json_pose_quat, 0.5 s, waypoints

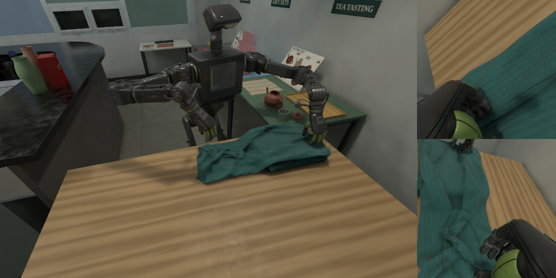R 371 -241 983, -19 3 -98, 78 62 -13, 25, tips 15 27 124, 21 67 126, 4 66 125, -12 67 121, -28 69 109. L 531 250 884, -26 6 -96, -94 21 27, 35, tips 15 -22 125, 21 -72 125, 4 -72 125, -12 -72 121, -28 -75 109. Base. Camera 979 -520 1488, -70 33 -63, 45 89 -3
{"right": {"position": [0.371, -0.241, 0.983], "rotation": [0.093, -0.436, -0.894, 0.028], "gripper": 0.025, "thumb": [0.015, 0.027, 0.124], "index": [0.021, 0.067, 0.126], "middle": [0.004, 0.066, 0.125], "ring": [-0.012, 0.067, 0.121], "little": [-0.028, 0.069, 0.109]}, "left": {"position": [0.531, 0.250, 0.884], "rotation": [0.083, 0.621, -0.772, -0.109], "gripper": 0.035, "thumb": [0.015, -0.022, 0.125], "index": [0.021, -0.072, 0.125], "middle": [0.004, -0.072, 0.125], "ring": [-0.012, -0.072, 0.121], "little": [-0.028, -0.075, 0.109]}, "base": [0.000, 0.000, 0.000]}

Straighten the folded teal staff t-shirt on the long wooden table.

{"right": {"gripper": 0.024, "thumb": [0.015, 0.028, 0.124]}, "left": {"position": [0.520, 0.252, 0.883], "rotation": [0.079, 0.618, -0.775, -0.107], "gripper": 0.034, "index": [0.021, -0.071, 0.126], "ring": [-0.013, -0.071, 0.122]}}
